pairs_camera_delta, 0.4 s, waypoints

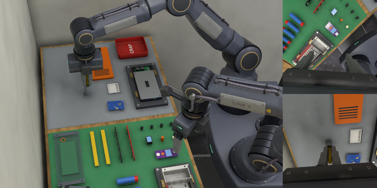R -189 -43 1377, -4 67 74, 98 -13 17, 9. L 130 126 1122, -4 67 74, 64 -55 53, 88. Base. Camera 1069, 4 -67 -74

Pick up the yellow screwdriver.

R: position x=-1 y=+1 z=+0 grip=-3 | L: position x=+0 y=+0 z=+0
